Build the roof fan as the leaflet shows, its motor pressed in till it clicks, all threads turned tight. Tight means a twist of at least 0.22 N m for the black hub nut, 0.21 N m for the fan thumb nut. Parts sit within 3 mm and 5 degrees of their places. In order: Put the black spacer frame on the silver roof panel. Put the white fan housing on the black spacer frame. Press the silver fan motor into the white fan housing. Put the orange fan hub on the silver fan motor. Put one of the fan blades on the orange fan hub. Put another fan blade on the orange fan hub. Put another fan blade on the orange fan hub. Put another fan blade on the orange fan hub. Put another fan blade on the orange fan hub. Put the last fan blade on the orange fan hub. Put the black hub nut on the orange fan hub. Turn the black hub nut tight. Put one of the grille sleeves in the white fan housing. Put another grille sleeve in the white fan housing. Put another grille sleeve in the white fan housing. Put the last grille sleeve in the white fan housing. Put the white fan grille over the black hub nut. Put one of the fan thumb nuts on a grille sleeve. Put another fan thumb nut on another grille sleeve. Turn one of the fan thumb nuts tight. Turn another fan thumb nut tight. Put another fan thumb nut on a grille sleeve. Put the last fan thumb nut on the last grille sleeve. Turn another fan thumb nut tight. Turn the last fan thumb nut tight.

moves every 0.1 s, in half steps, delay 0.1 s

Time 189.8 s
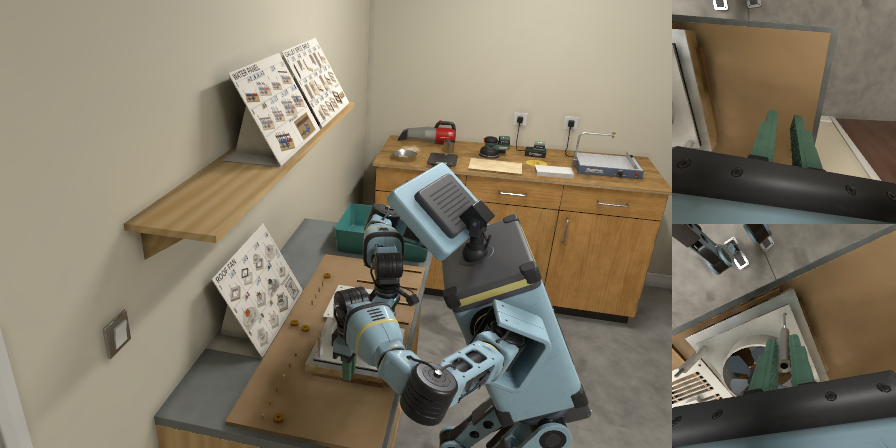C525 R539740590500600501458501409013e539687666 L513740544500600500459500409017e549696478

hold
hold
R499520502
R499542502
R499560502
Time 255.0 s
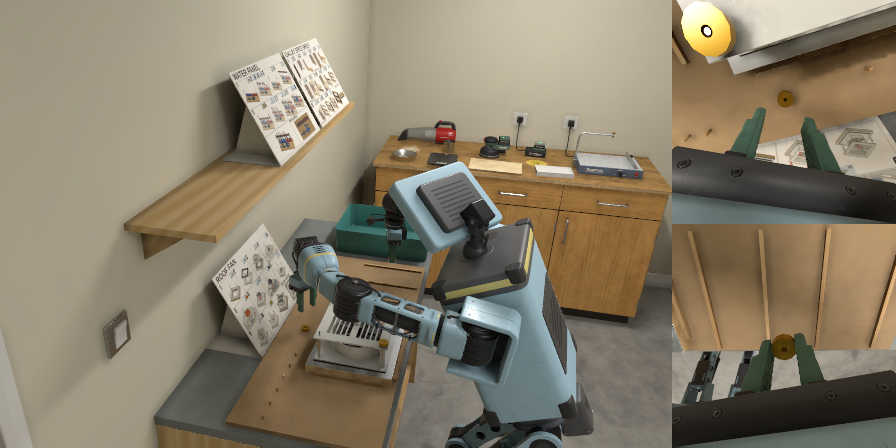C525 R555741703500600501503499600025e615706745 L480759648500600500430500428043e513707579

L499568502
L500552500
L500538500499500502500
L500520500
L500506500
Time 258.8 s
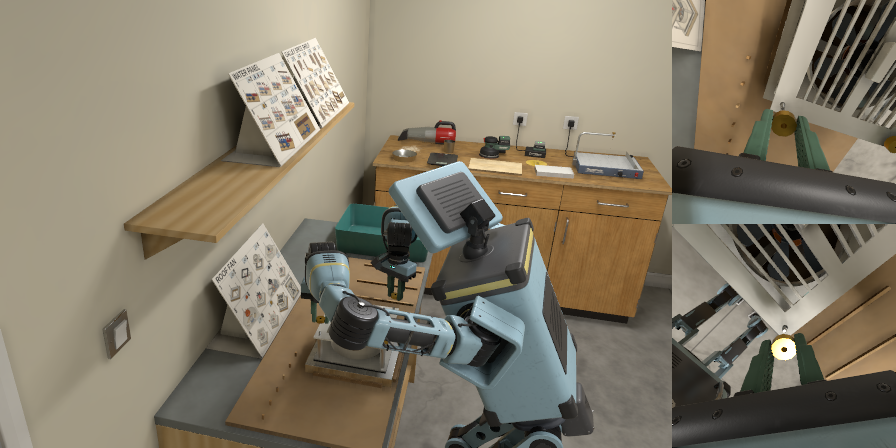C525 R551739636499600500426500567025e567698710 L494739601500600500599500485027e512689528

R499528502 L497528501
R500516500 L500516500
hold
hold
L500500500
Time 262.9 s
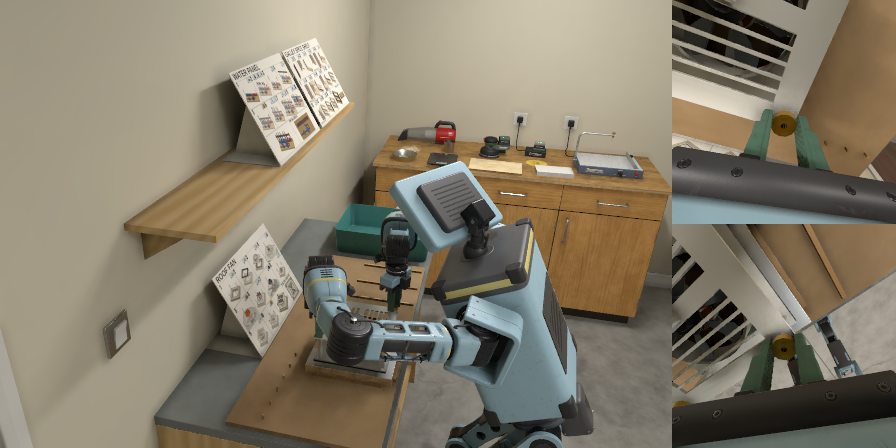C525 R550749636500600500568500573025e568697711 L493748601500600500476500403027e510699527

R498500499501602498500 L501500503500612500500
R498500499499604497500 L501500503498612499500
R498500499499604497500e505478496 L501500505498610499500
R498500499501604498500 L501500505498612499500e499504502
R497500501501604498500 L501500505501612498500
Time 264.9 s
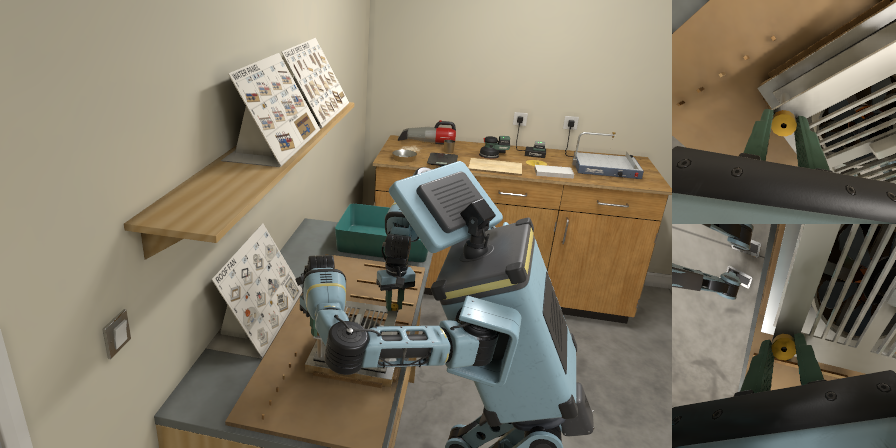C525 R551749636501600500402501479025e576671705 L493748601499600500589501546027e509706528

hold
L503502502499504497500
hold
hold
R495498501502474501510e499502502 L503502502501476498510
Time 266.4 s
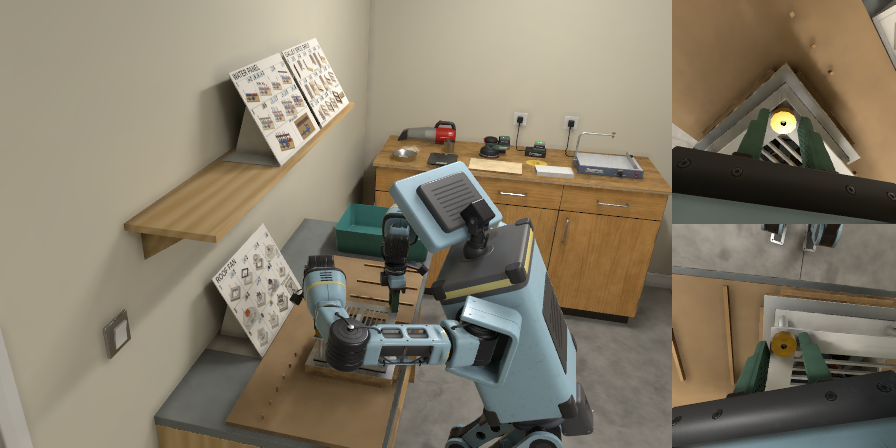C525 R550749636501600500519500402035e572682709 L493748602500600500454500589035e509704528

R500500500499392502500 L500500500502388501500
R502500501500392500500 L500500500500388500500
R502500501500392500500e493524503 L500500500500390500500e502490504
R500500500499392502500 L500500500500390500500
R500500500499392502500 L500498500502390501500
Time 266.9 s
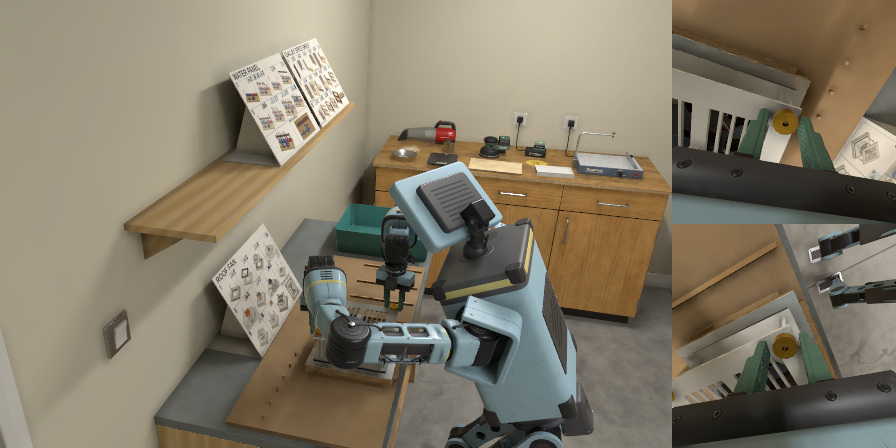C525 R550748636501600500593499463035e570689710 L493748602500600500400500506035e509702528

R502502501500390500500e493522500 L500502500502390501500e501492498
R500500500499390502500 L498500499502390501500
R500500500499392502500 L500500500500390500500
R501502498499392502500e494518499 L500500500500388500500e502490501
R500502500501392503500 L500500500502388501500
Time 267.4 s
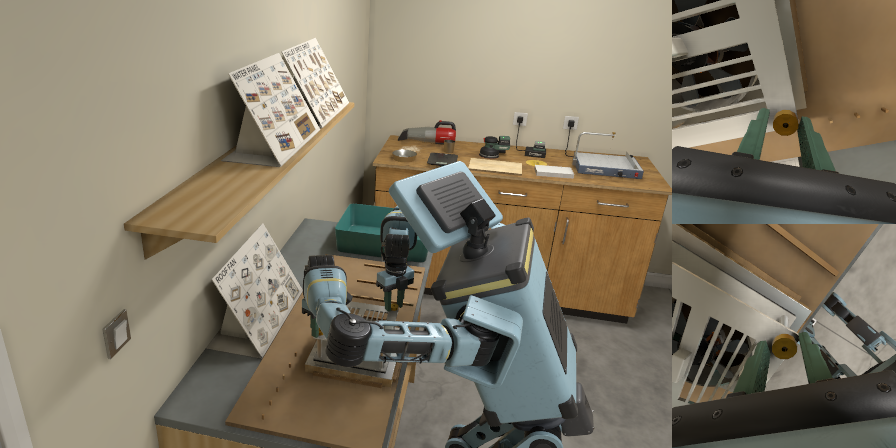C525 R550748636501600500580500560035e568696711 L493748602500600500443500418035e510700527

R500500500499392502500 L500500500502390501500
R500500500500392500500e494520499 L500498500502390501500e501486498
R500500500500392500500 L500500500502390501500
R500500500499392502500e497514498 L500500500502390501500
R500500500499392502500 L500500500500390500500
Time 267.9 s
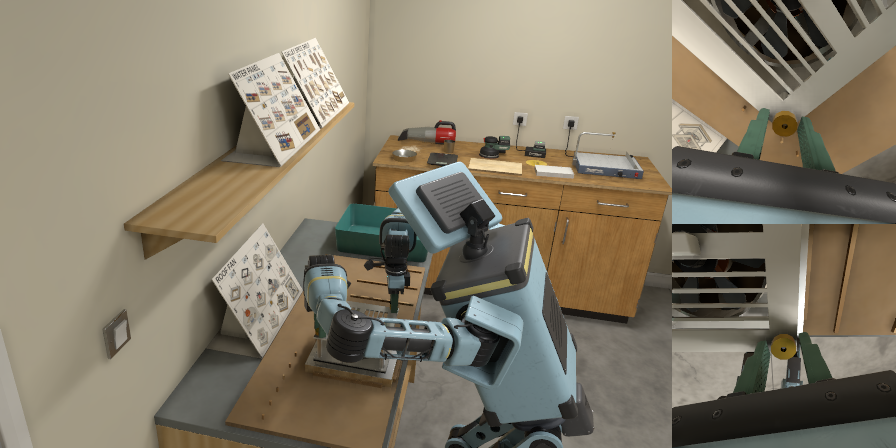C525 R550749636501600500492500600035e566701711 L493748602500600500542500409035e510697527

R500500500499392502500 L500498500500390500500e502486504
R500502500499396502500 L500500500502392501500
R500500500500412500500e497512498 L500500500502410501500
R501500498500434500500 L500500500502432501500
R501500498500464500500 L500500500500462500500
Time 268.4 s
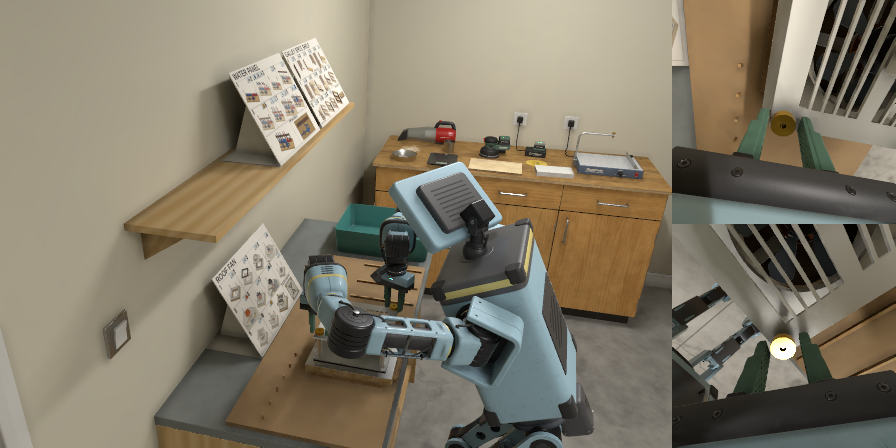C525 R550748636501600500417500556035e566705710 L493748602500600500598500479035e511695527

R500500500500488500500
R500500500500498500500
hold
R500500500500504500465 L500500500500504500465
R500500500500524500500 L500502500500526500500
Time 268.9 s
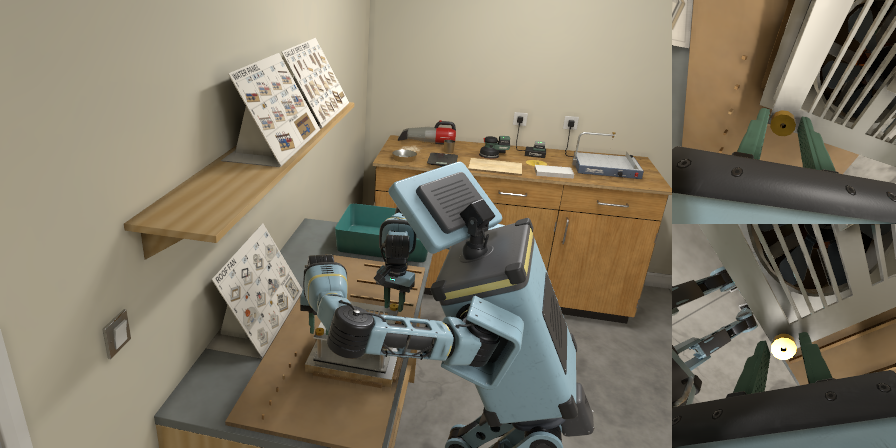C525 R550749636500600500412500547035e565706710 L493748602500600500599500489035e511694527

R500500500500550500500 L500502500500552500500e500500500
R499500502500578500500e505482503 L502502501498580499500
R499500502501598498500 L500502500498600499500
R499500502501608498500 L500502500498608499500
R500500500501608498500e503484502 L500502500498610499500
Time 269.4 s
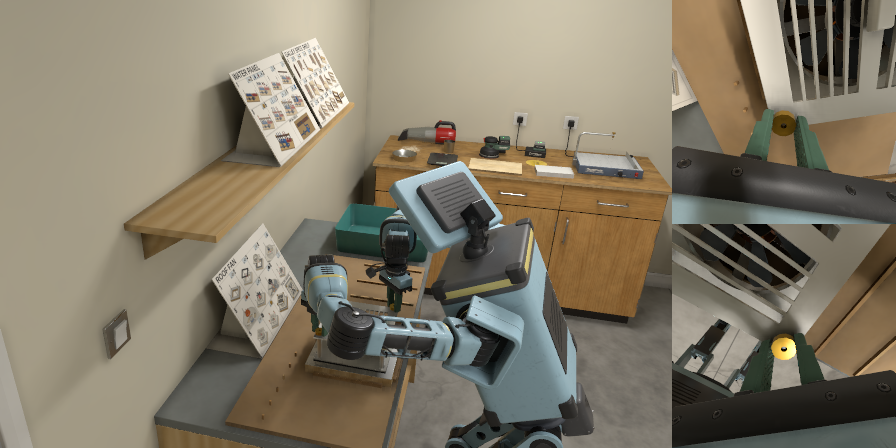C525 R550749636501600500457500590025e566703711 L493748602500600500572500431025e511695527

R500500500501608498500 L500502500498610499500
R500500500501608498500e504478500 L499502502498612499500e497508501
R500500500501608498500 L499502502498612499500
R500500500501608498500 L499502502498610499500
R500500500501608498500e504478498 L501502503497610498500e497508505
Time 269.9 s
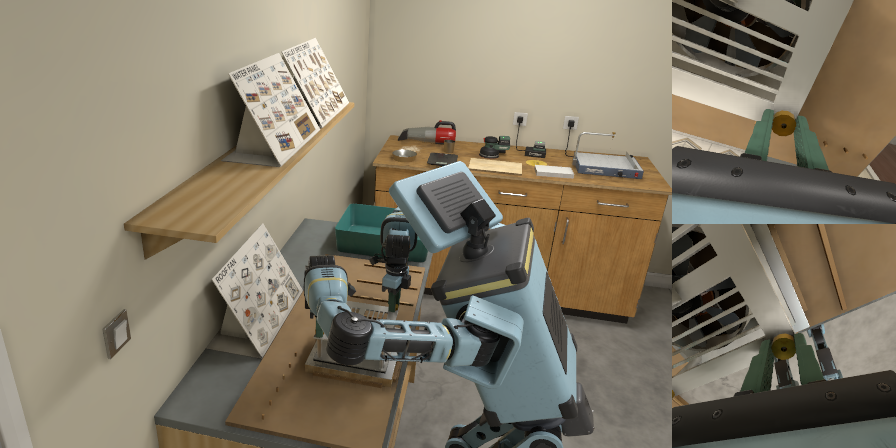C525 R550749636500600500553500585025e567698711 L493748601499600501478501402025e510698527

R498500499501608498500 L500502504497612498500
R498500499501610498500 L500502504498612499500
R498500499499608497500e505476496 L500502504498612499500e498508503
R498500499499608497500 L501502505498612499500
R498500499499608497500 L501502505498612499500e499504502
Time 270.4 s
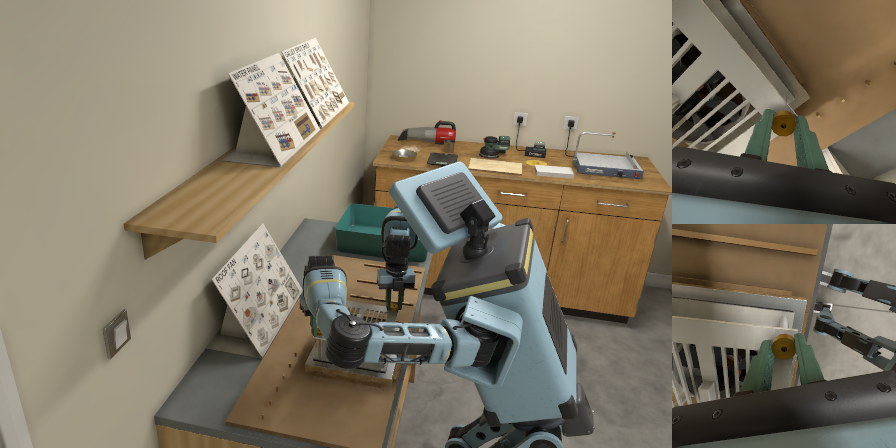C525 R551749636500600500600500500025e569693711 L493748601500600500405500469025e510701527

R497500501499608497500 L501502505501610498500
R497500501499608497500e508472495 L503502507499612497500
R496500500499610497500 L504502505499612497500
R496498500501610498500 L504502505499612497500
R496498500500608500500 L504502505499612497500e499506502
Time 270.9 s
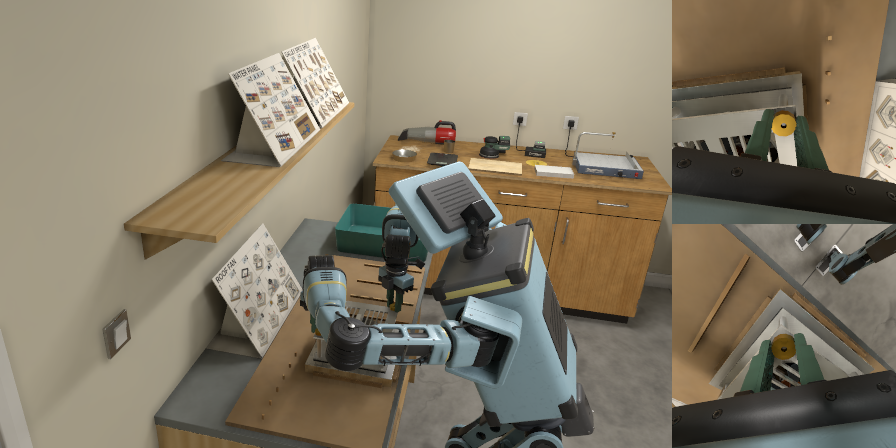C525 R551749636501600500553500415025e571686710 L492748601499600500424500565025e509703527

R496498500500608500500 L506502506499612497500
R496498500500608500500e508472491 L507502504499612497500
R495498501500608500500 L507502504498612496500
R495498501500608500500e511466490 L507502504498612496500e495504504
R495498501500610500500 L506502501498612496500e499502506
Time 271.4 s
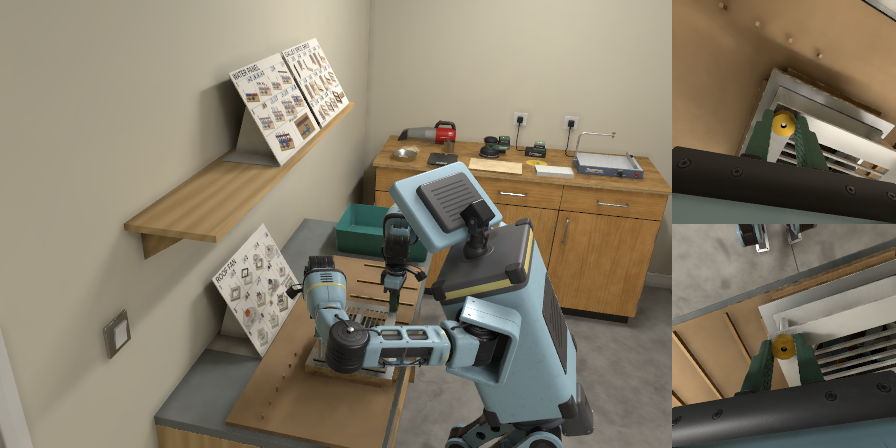C525 R551749636501600500457501409025e573679708 L492748601499600500517500599025e509705527

R495498501500610500500 L506502501498612496500
R495498501502606501500 L506502501498608496500
R495498501502588501500 L506502501497590498500
R495498501502566501500 L504502500497568498500e500498500
R495498501500536500500 L504502500498538499500
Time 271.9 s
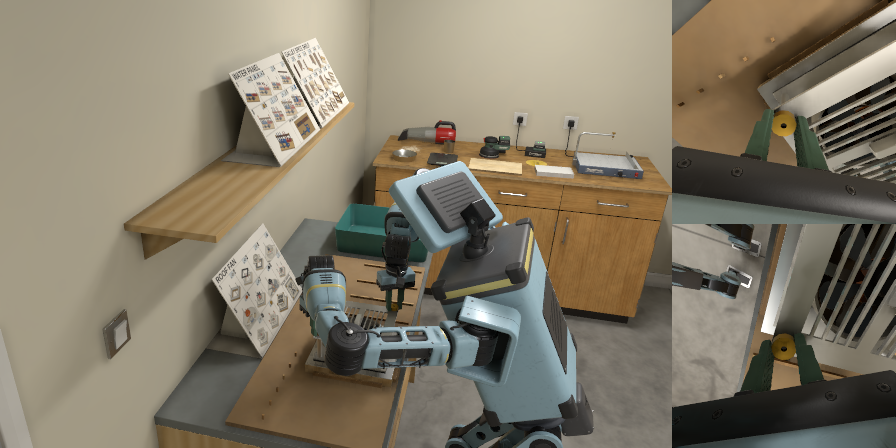C525 R551749636501600500402501478025e575672706 L493748602499600501589500546025e509707528

hold
R495498501502502501500
hold
L504502500498500499500
R495498501500496500510e502494497 L504502500498496499510
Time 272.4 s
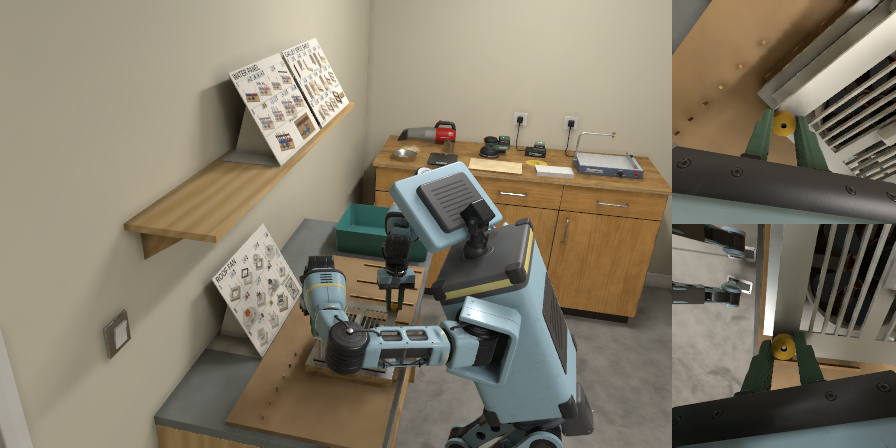C525 R551749636501600500401501489025e576670705 L493748602499600500593500536025e509706528

R495498501502474501500 L504502500498476499500
R497498501502448501500 L504502500498448499500
R500500500500422500500 L500500500500420500500
R500500500500402500500e489530514 L500500500502400501500e501494498
R500502500499392502500 L500500500502390501500
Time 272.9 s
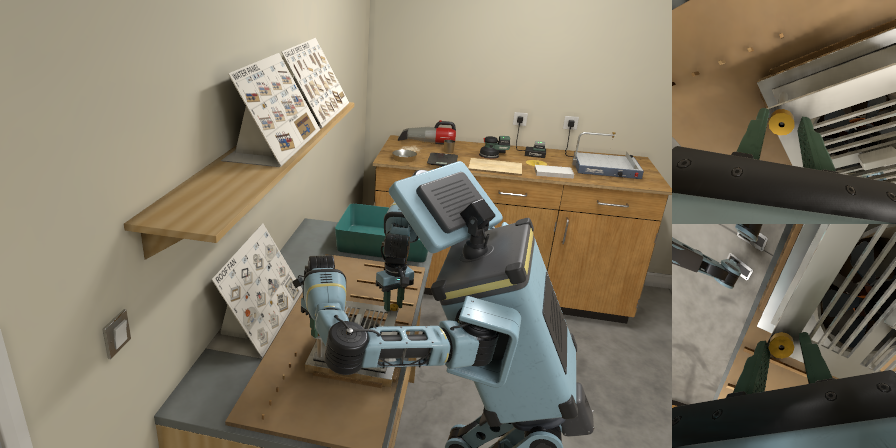C525 R550749636501600500415501447035e575673706 L493748602500600500569500573035e509706528

R503500499499392502500e491528511 L500498500502388501500
R502502501502392501500 L498500499500388500500e501492498
R500500500502392501500 L498500499500390500500
R500500500500392500500e489532507 L500500500500390500500
R500500500499392502500 L500500500502390501500
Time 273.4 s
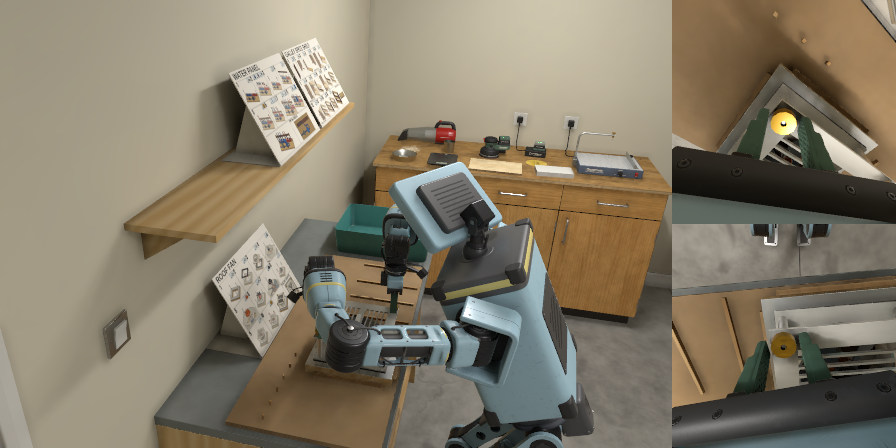C525 R550749636501600500500500400035e572681709 L493748602500600500473500596035e509704528

R500502500499392502500e494524506 L500500500501390503500e504490498
R500502500500392500500 L500502500500388500500
R500500500500392500500 L500498500500388500500
R500500500499392502500e493522503 L500500500500390500500e501490498
R502500501499392502500 L500500500502390501500
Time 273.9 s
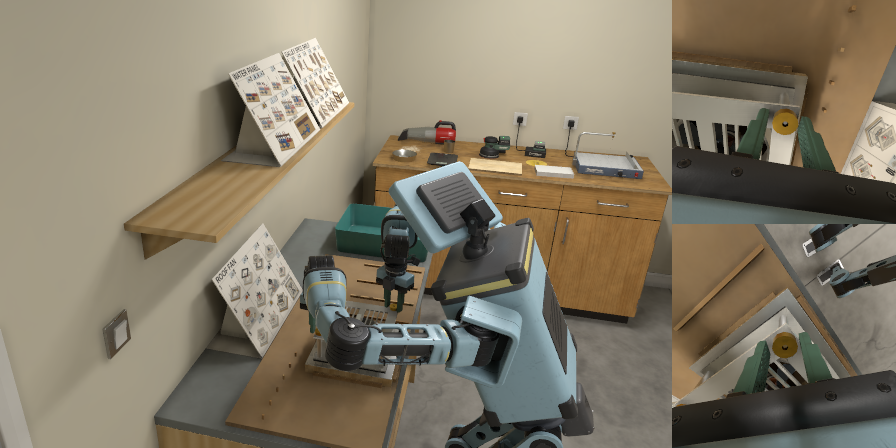C525 R550749636501600500584499446035e570689710 L493748602500600500403500526035e509703528

R503500499499390502500 L500500500502390501500
R500502500502392501500e493520500 L500500500502390501500e502490497
R498502499501392503500 L500500500500388500500
R500500500499392502500 L500500500500388500500
R502500501500392500500e495518501 L500500500502390501500e503492499
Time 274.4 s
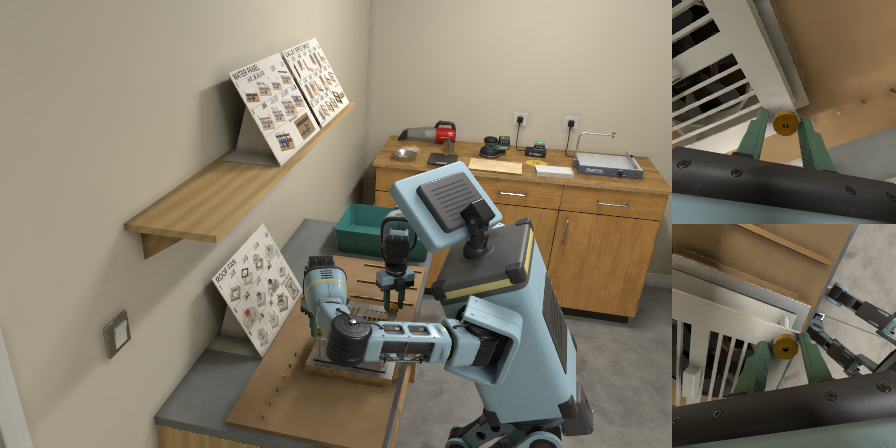C525 R550749636500600500590500543035e568695711 L493748602500600500428500430035e510700527

R500500500500392500500 L500500500502390501500
R501500498499392502500 L500500500502390501500e501486498
R500502500499392502500 L500500500500390500500
R500500500499392502500e497514501 L500498500500390500500
R500500500500392500500 L500500500502388501500
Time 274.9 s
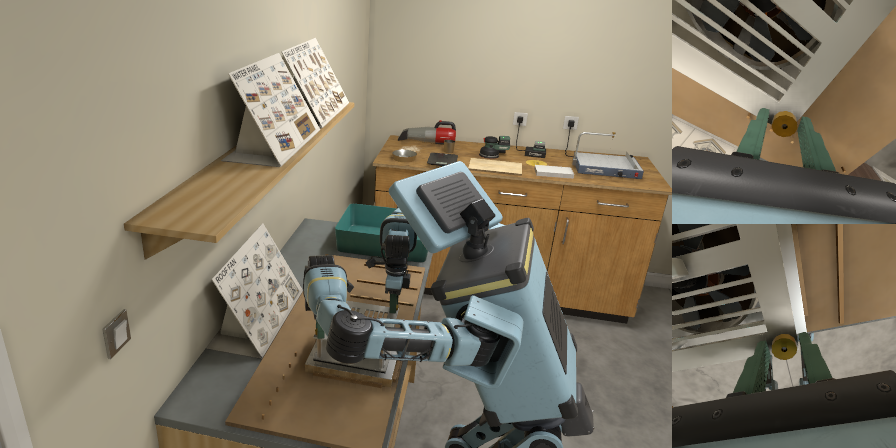C525 R550749636500600500512500599035e567701711 L493748602500600500522500403035e510698527

R500500500500392500500 L500500500502390501500e503488499
R500500500499390502500 L500500500502390501500
R500500500499394502500e497516498 L500500500502392501500
R502502501500412500500 L500500500500410500500
R500500500500434500500 L498498499500432500500e503488499
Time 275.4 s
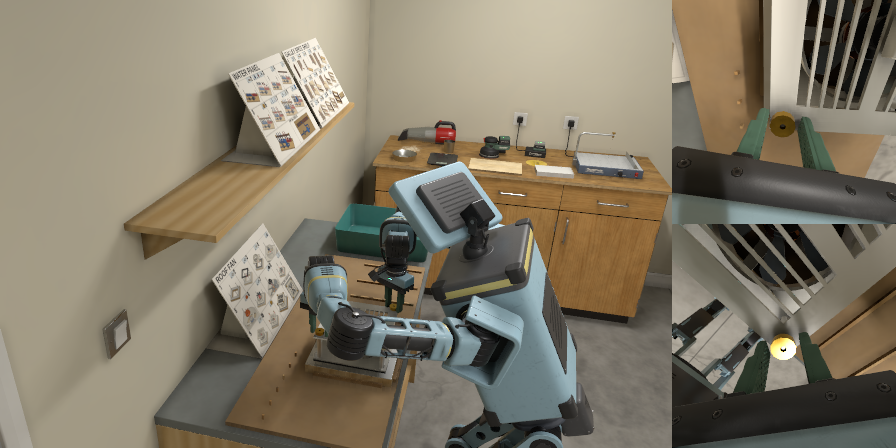C525 R550749636500600500424500565035e566705710 L493749602500600500594500467035e511696527

R500500500498464499500 L500500500500464500500
L500500500500488500500
R500502500
hold
R500500500502504501465 L500500500500504500465
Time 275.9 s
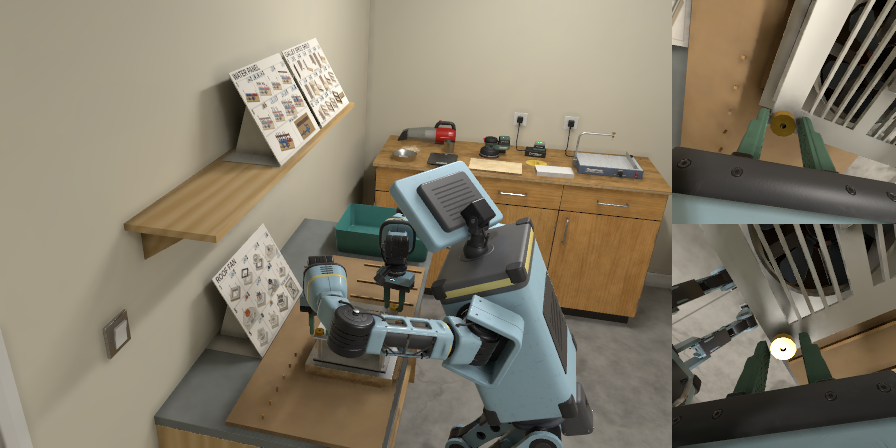C525 R550749636501600500411501546035e566706710 L493748602501600500599499490035e511694528

R500500500502524501500 L500500500500526500500
R500500500500550500500 L500500500500552500500
R498500499500578500500e502488504 L502500501500580500500
R500500500500600500500 L502500501500600500500e499508497
R500500500500608500500 L502500501498608499500
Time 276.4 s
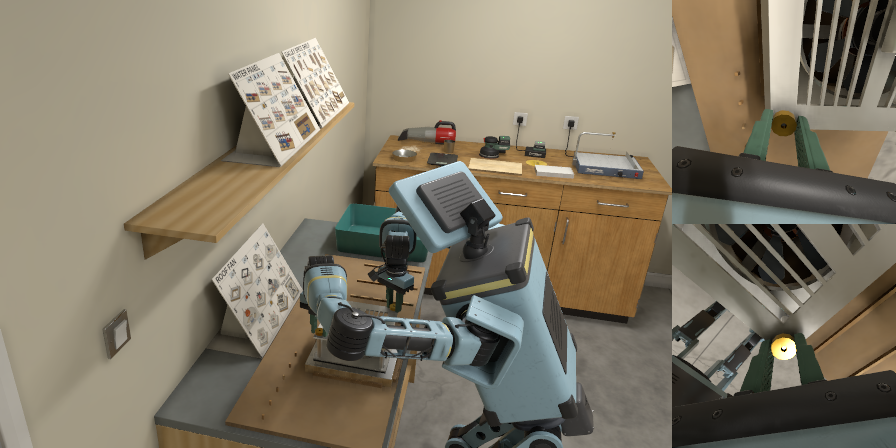C525 R550749636501600500439500579025e566705711 L493748602500600500585500447027e511696527

R499500502501608498500e504480500 L502500501498610499500
R497500501501608498500 L502500501498612499500
R497500501501610498500 L502500501499612497500
R497500501501610498500e503478499 L502500501499610497500e501510503
R497500501501608498500 L501500503498610499500
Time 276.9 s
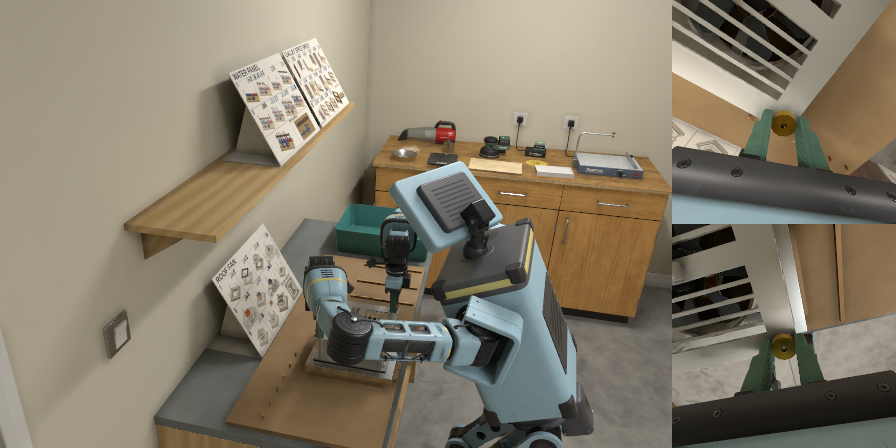C525 R551749636500600500535500594025e567701711 L493748601500600500498500400027e510699527

R497500501501608498500 L501500503498612499500
R497500501501610498500e504476498 L501500503498612499500e498506503
R497500501501610498500 L501500503498610499500
R497498501501608498500 L502500504498610499500
R497498501501608498500e503476495 L502500504498610499500e497506505
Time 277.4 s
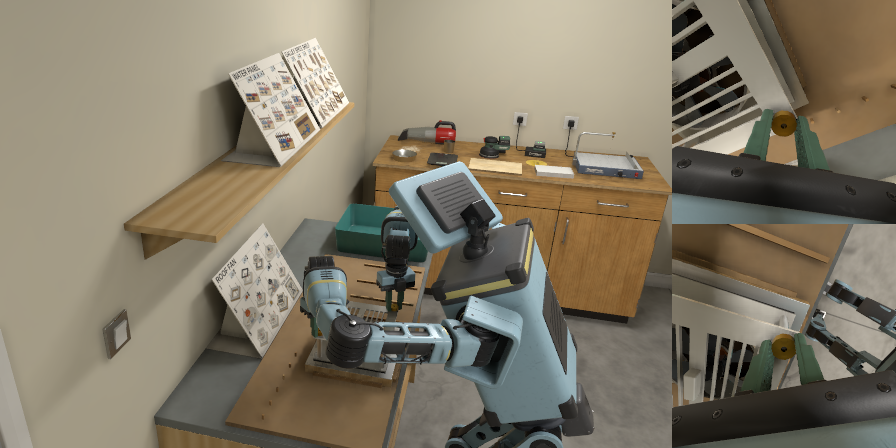C525 R551749636500600500598500520025e568695711 L493749601500600500414500450027e510701527

R497498501501610498500 L502500504498612499500
R497498501501610498500e506472494 L502500504499612497500
R497498501499608497500 L502500504499612497500
R497498501499608497500 L504500505501610498500e499504502
R497498501499610497500 L504500505501610498500
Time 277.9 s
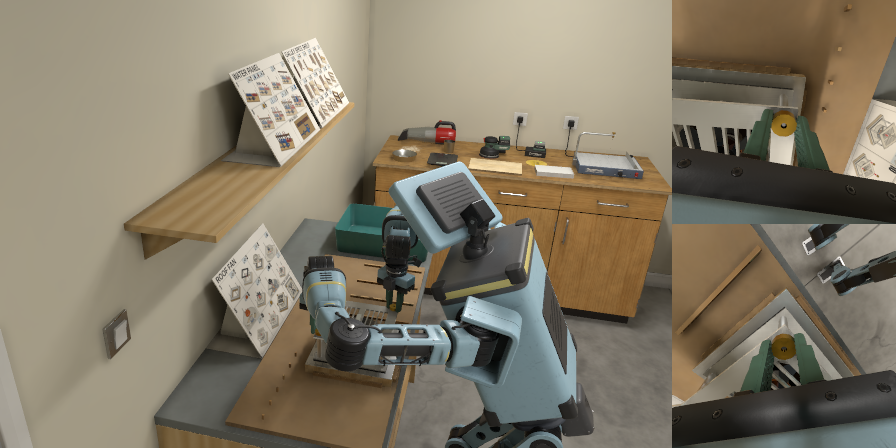C525 R551749636500600500569500428025e570688710 L493749601500600500413500549027e509703528

R497498501499610497500e509470494 L503500502499612497500
R497498501501608498500 L502500501498612499500
R497498501500608500500 L502502501498610499500
R496498500500610500500 L501502503499610497500e500500500
R496498500500610500500 L501502503499612497500
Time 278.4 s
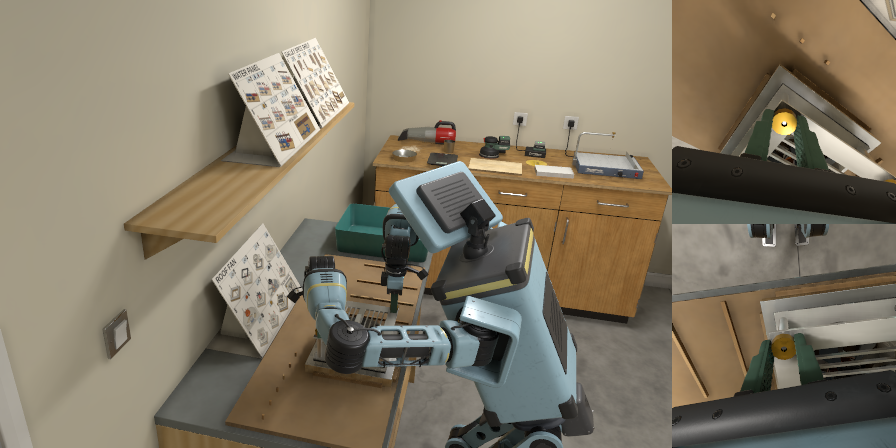C525 R551749636501600500476500403025e572682709 L493749601499600500496500600025e509705528

R496498500500608500500e512466488 L501502503498612499500
R496498500500608500500 L501502503498610499500
R496498500500606500500 L501502503498606499500
R496498500500588500500e510470487 L502502504498590499500
R496496500500566500500 L501502505498568499500
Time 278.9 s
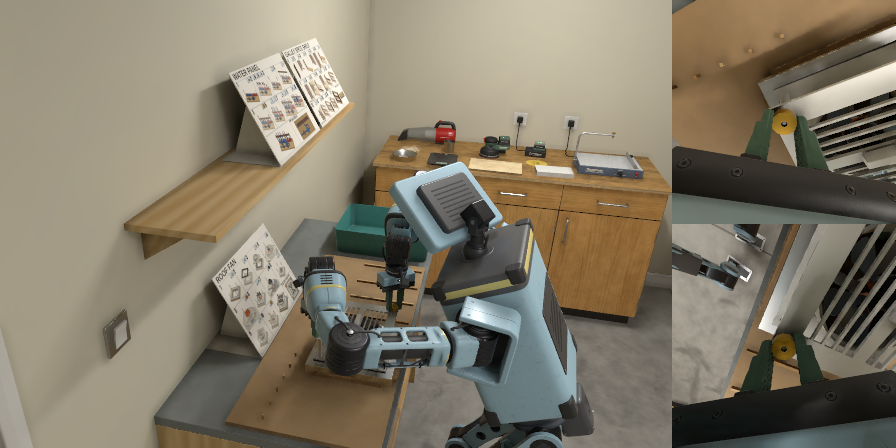C525 R551750636500600500406500467025e575674706 L493749601499600500582500557025e509707527

R496496500498538499500 L501502505498540499500
hold
hold
hold
R496496500500474500510 L501502505501474498510
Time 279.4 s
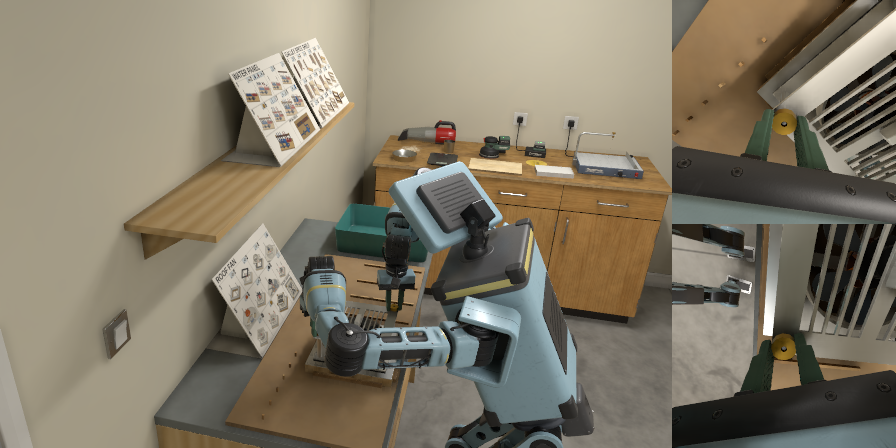C525 R551750636501600500401501489025e576671705 L493749601500600500594500535025e509707528

R496498500500446500500 L501502505501446498500e501492498
R499500502500420500500e492522509 L502502504500418500500
R499500502500402500500 L502498501499398502500
R501500498500394500500 L500498500502390501500
R501502498500392500500e489528510 L498500499502390501500e501494498
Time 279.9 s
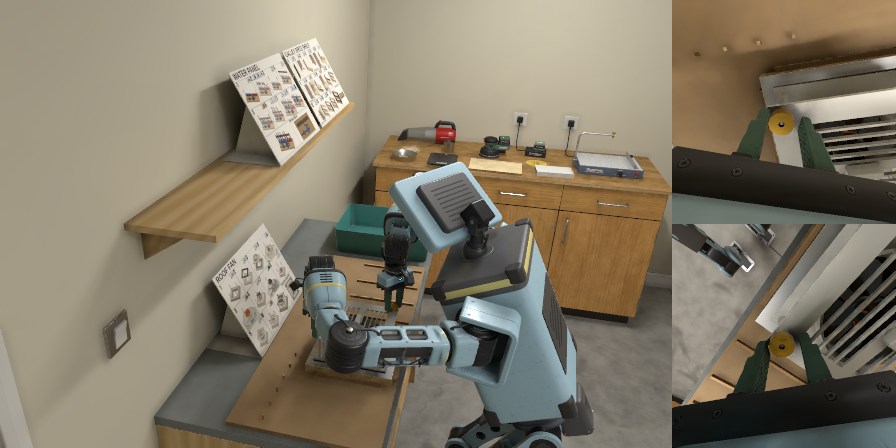C525 R550749636501600500427501432035e574675707 L493749602500600500552500585035e509706528

R500502500499392502500 L498502499500390500500
R502500501499392502500 L500500500500390500500
R502500501502392501500e491526506 L502500501502390501500e503490499
R500500500502390501500 L500500500501388503500
R501500498500390500500e493524507 L498498499501388503500
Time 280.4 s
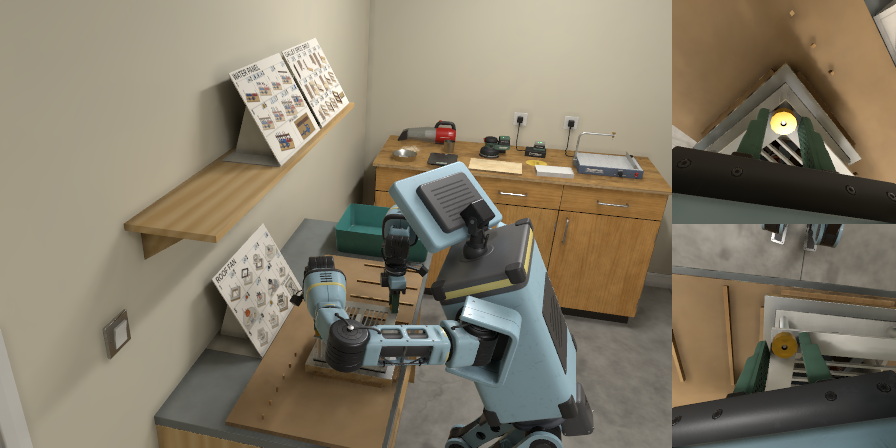C525 R550749636500600500519500402035e571683709 L493749602500600500454500589035e509704528

R500502500500392500500 L500500500500390500500
R500500500499392502500e493522503 L500500500500390500500e501490498
R500500500499392502500 L500500500502390501500
R502502501500392500500 L500498500502390501500
R500502500500392500500e494522499 L500500500502388501500e502492501
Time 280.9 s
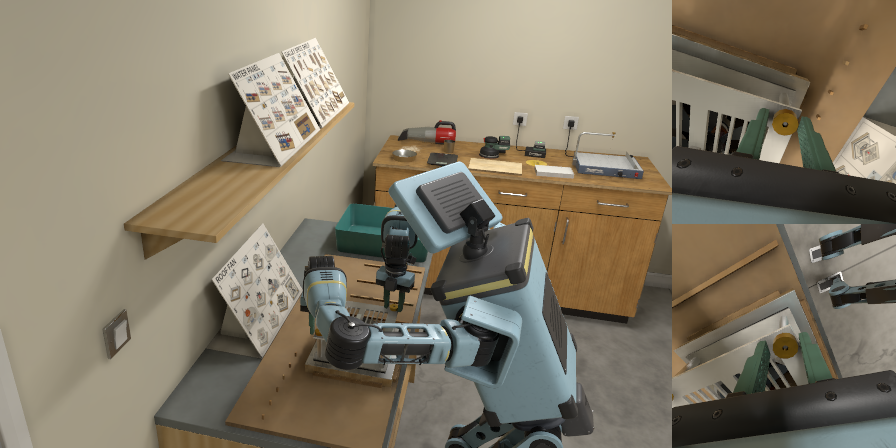C525 R550749636500600500593500464035e569690711 L493749602500600500400500506035e509702528

R500500500499392502500 L500500500502388501500
R500500500499392502500 L500500500502390501500e502488501
R500500500499392502500 L500500500500390500500
R500500500499390502500e496518500 L500500500502390501500
R500502500500392500500 L500502500502390501500e502492497
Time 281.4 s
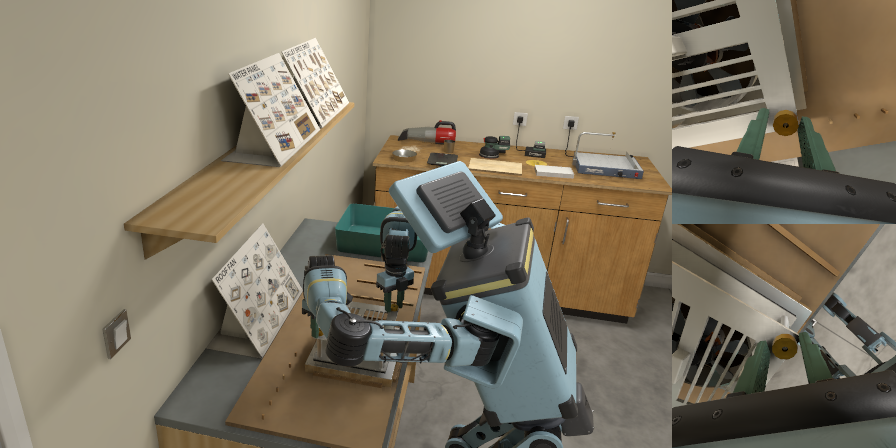C525 R550749636501600500580500560035e568697711 L493749602500600500444500417035e510700528

R500500500499392502500 L500498500502390501500
R500500500499392502500 L500498500502390501500
R502502501499392502500e497516501 L500502500500390500500e501488498
R500500500499390502500 L500500500502388501500
R500500500499390502500 L500498500502388501500
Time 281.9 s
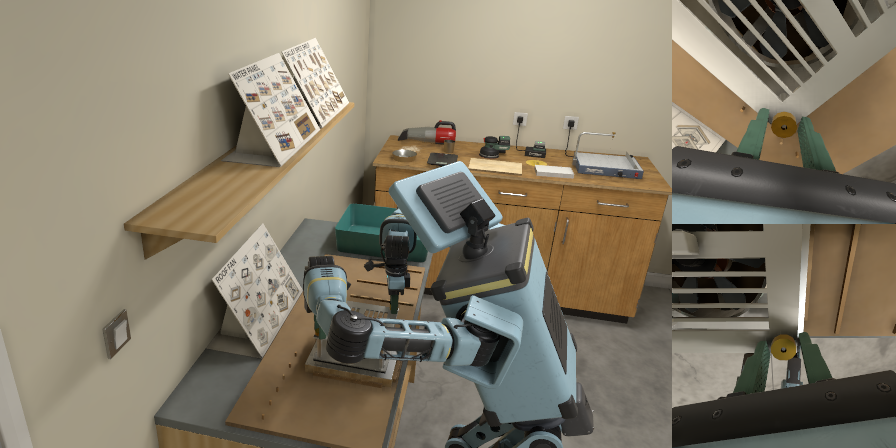C525 R550749636500600500492500600035e567702711 L493749602500600499542500409035e510698528

R500500500500392500500e495516497 L500500500502390501500e501490498
R500500500500396500500 L498500499502392501500
R501500498499412502500 L500500500502410501500
R501500498499434502500 L500500500500432500500e502492501
R500500500500462500500 L500498500500464500500
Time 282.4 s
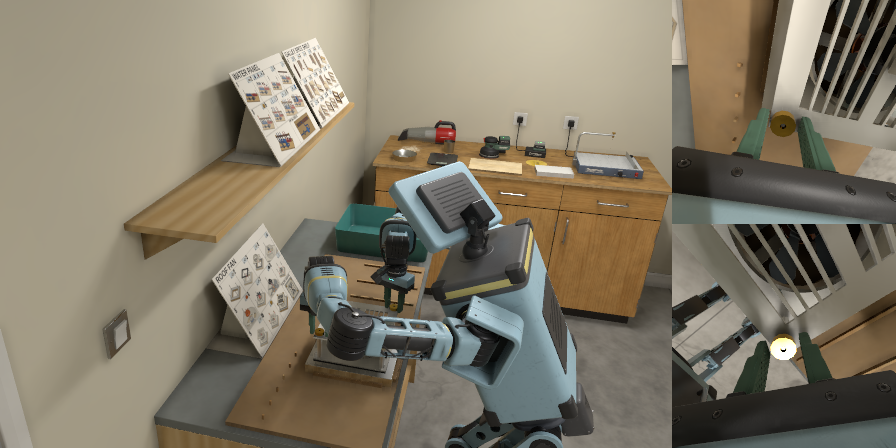C525 R550749636500600500416500555035e566706710 L493749602500600500598500479035e511696527

L500498500500488500500
hold
hold
R500500500500526500465e502492501 L500502500500526500465
R500500500500554500500 L500502500500554500500
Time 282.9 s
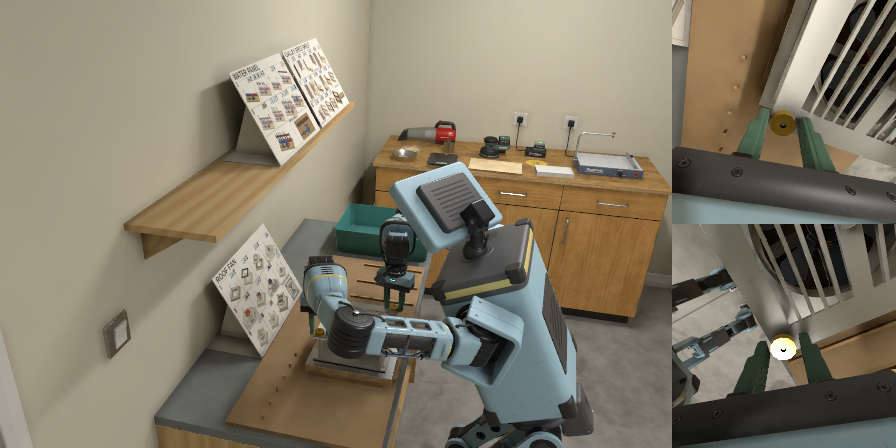C525 R550749636501600500412500547035e565707710 L493749602500600500599500488035e511695527

R500500500500578500500 L500500500500580500500
R500500500501598498500e503482502 L502500501498600499500e497506501
R500500500501608498500 L502500501498610499500
R500500500501608498500 L502500501498612499500
R499500502501608498500e504480500 L502500501499612497500e496510500
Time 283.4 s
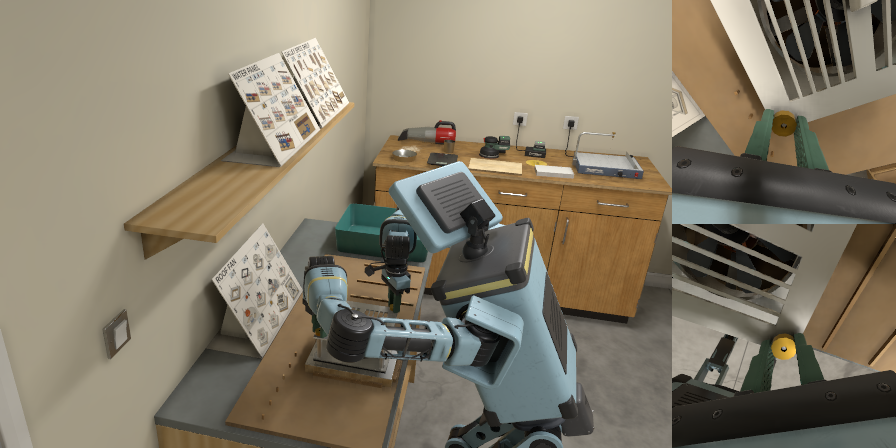C525 R550749636500600500475500597025e566703711 L493749601499600500557500418025e510697527

R497500501501610498500 L502500501497612498500
R497500501501610498500 L502500501497610498500
R497500501501608498500e503480499 L501500503497610498500e500504504
R497500501501608498500 L501500503498612499500
R497500501501608498500 L501500503498612499500
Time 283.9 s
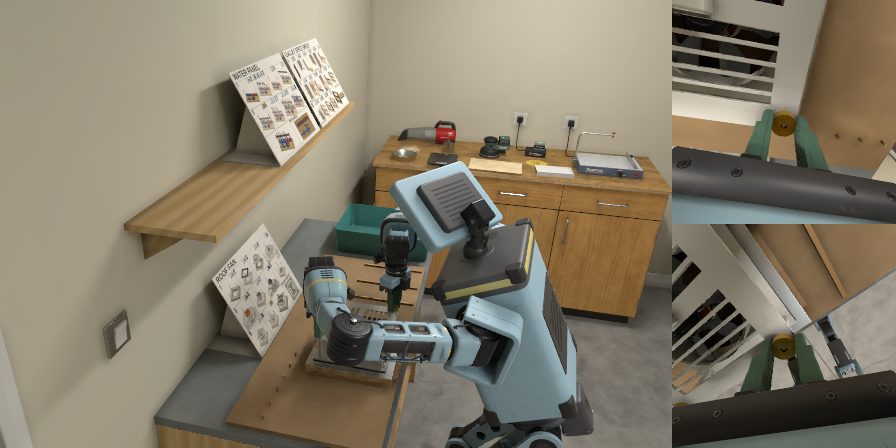C525 R551749636501600500569500573025e567698711 L493749601500600500459500409025e510699527

R497500501501610498500e505476499 L502500504498612499500
R497500501501610498500 L502500504498610499500
R497500501501608498500 L502500504498610499500e499504502
R497500501501608498500 L502500504498612499500
R497500501501610498500e504474490 L502500504498612499500
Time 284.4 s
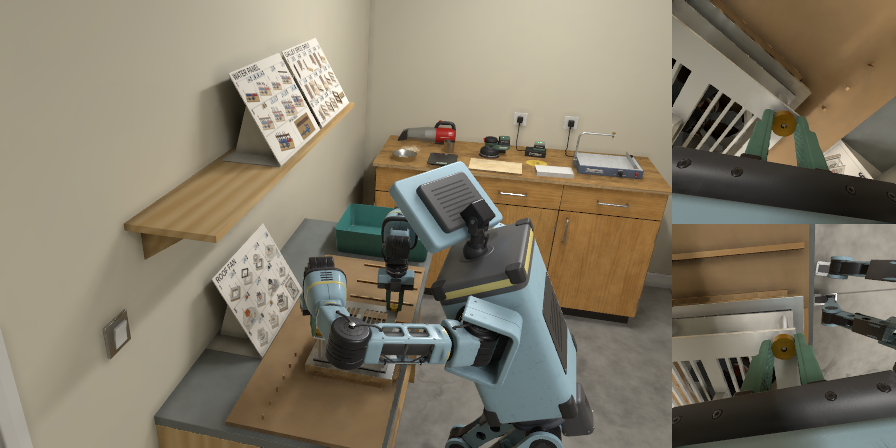C525 R551749636500600500598500481025e569693711 L493749601500600500401500488025e509702527

R497500501502610497500 L502500504498612499500
R497500501501608498500 L502500504498612499500
R497500501501608498500e508474495 L504502505498612499500e501504503
R497500501500610500500 L505502503498612499500
R496500500500610500500 L505502503498612496500
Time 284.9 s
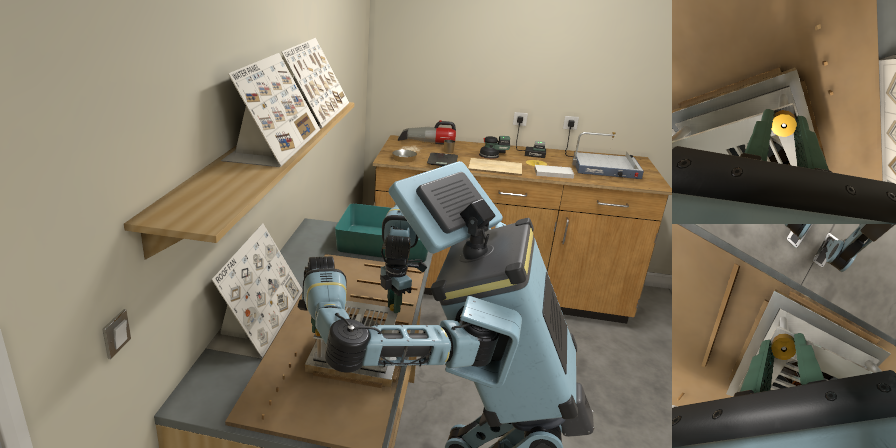C525 R551750636501600500536500407025e570686710 L493749601499600500439499579025e509704527

R496500500500608500500e507474493 L505502503498612496500
R496500500500608500500 L505502503498612496500
R496498500500608500500e511468490 L505502503499610497500e501502503
R496498500500610500500 L505502503498612499500
R496498500500610500500e510468487 L505502503498612499500
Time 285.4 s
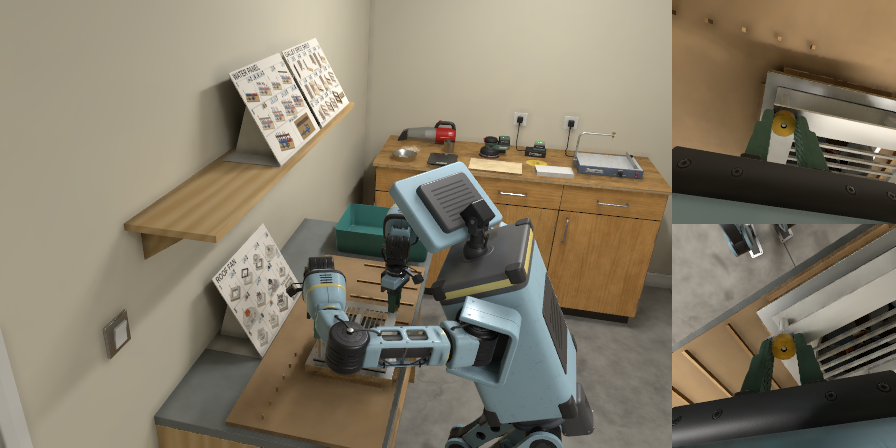C525 R551750636501600500440501420025e573679708 L493749601499600501537500593025e509706527

R495498501500604500500 L505502503497608498500
R495498501500588500500 L503502502497592498500
R495498501500566500500e509476489 L503502502498568499500
R495498501500538500500 L503502502498538499500
hold
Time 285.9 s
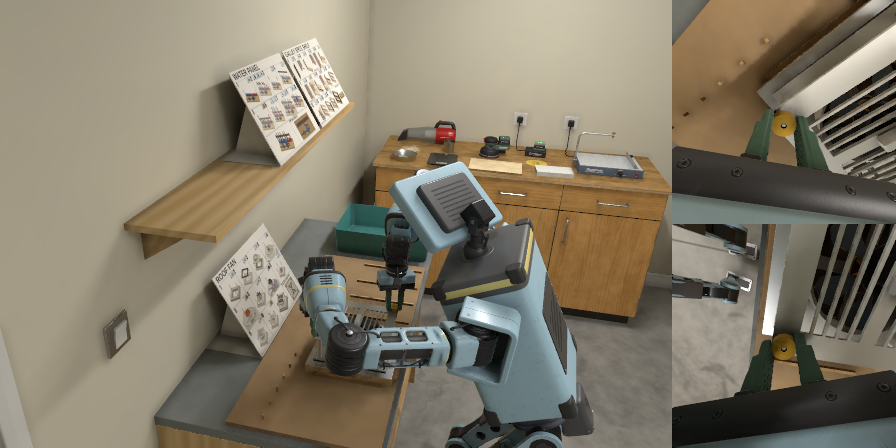C525 R551750636501600500401501486025e575672706 L493749601499600500593500538025e509707528

hold
hold
R496498500500474500510 L503502502501476498510e501492498
R496498500500446500500 L503502502501448498500
R496498500500420500500 L503502502500420500500
